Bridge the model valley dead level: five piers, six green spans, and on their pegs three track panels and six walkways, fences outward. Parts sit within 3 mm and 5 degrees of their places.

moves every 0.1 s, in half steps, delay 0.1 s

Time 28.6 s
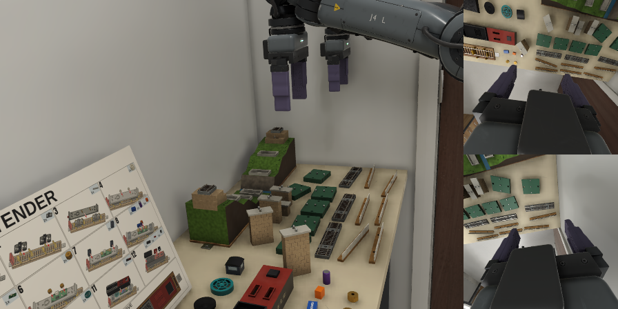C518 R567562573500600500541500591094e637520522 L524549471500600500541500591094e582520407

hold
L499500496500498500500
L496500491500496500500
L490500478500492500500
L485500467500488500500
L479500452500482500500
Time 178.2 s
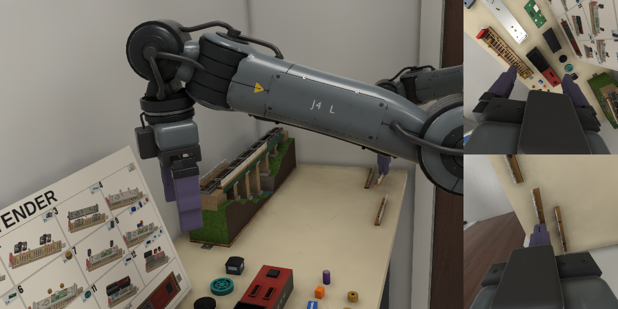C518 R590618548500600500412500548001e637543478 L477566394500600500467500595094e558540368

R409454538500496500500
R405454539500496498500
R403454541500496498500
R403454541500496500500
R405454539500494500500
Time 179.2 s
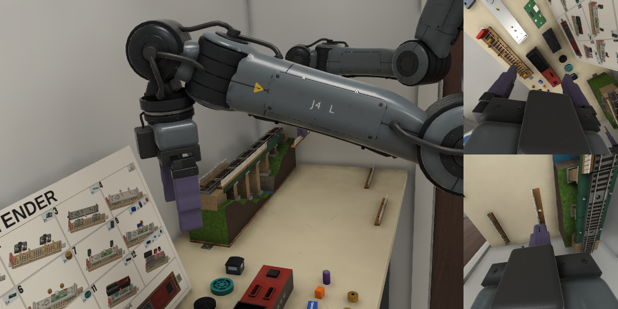C518 R537593570500600500409500541001e598539506 L477566394500600500467500595094e558540368

R424470532
R441484526
R466502513
R485512506
R496512501
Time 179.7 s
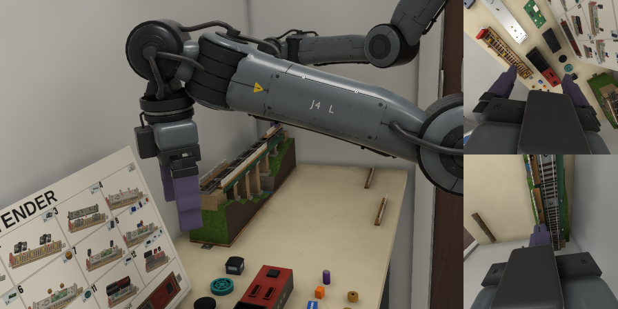C518 R521588577501600500408501539001e587530519 L477566394500600500467500595094e558540368

hold
hold
hold
R500504498500498500500
R499508496
R501512498500498500500
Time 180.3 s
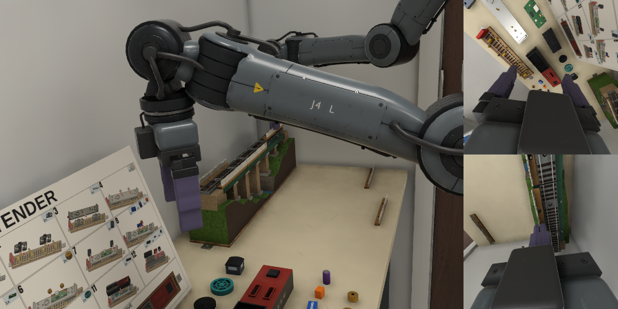C518 R521589577500600500408500539001e587530520 L477566394500600500467500595094e558540368

R501516498
R500516500
R498512500
R498510500
R498512500
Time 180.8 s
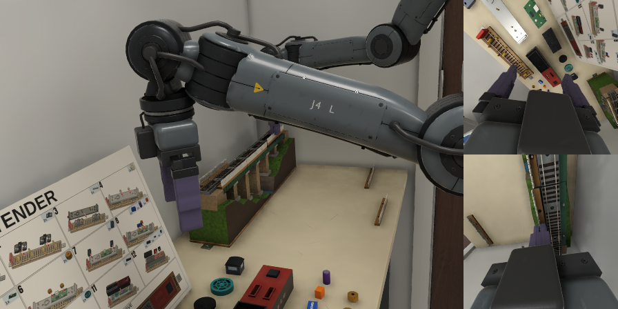C518 R521593577500600500408500538001e588530521 L477566394500600500467500595094e558540368

R500512500
R500506500
R500504500
hold
hold
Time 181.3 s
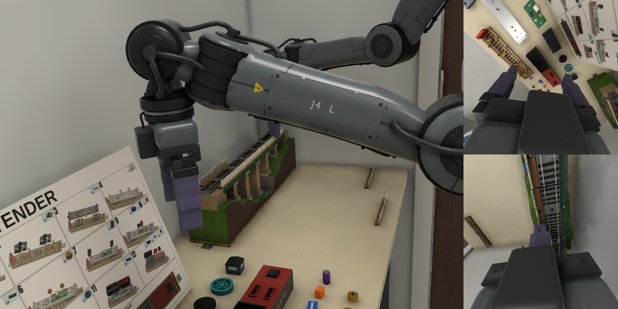C518 R521595577500600500408500538001e588529522 L477566394500600500467500595094e558540368

hold
R500500500500500500500
hold
hold
hold
R500500500500500500513
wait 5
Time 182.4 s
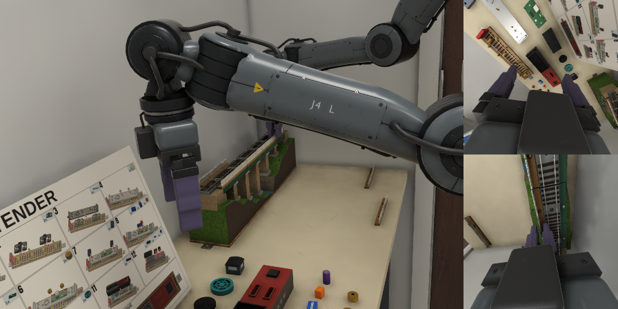C518 R521595577500600500408500538014e588529522 L477566394500600500467500595094e558540368

R500496500
R501488498
R504480493500500500510
R515476480
R534484462
